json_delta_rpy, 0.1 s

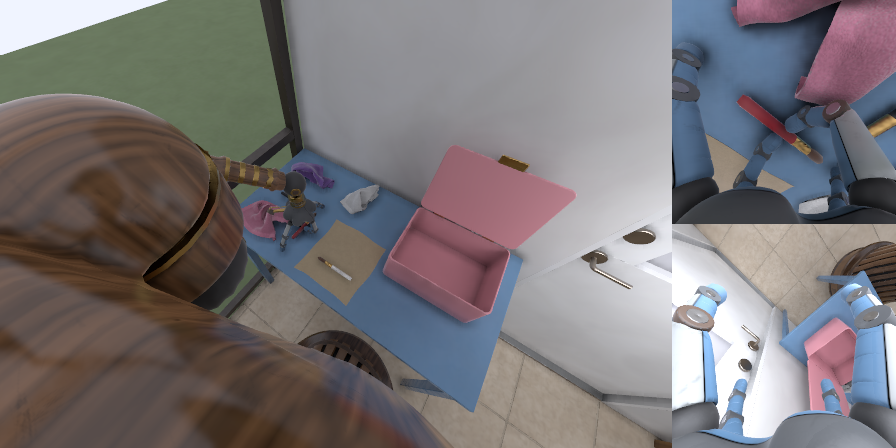R 604 -543 1289, 0 0 -100, 0 100 0, 195, tips 0 -110 179, 109 0 179, 0 109 179, -109 0 179. L 449 465 793, 0 0 -100, 2 100 0, 13, tips 0 16 162, 132 0 168, 0 -17 163, -134 0 167. Base. Head 35 58. Camera 91 39 1686, 43 31 -85, 57 -82 0

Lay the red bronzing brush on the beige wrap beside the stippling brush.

{"left": {"position": {"x": 0.0, "y": 0.1, "z": 3.9}, "grip": 0.00, "ring": {"ring_x": 1.1, "ring_y": 0.0, "ring_z": 0.7}}}
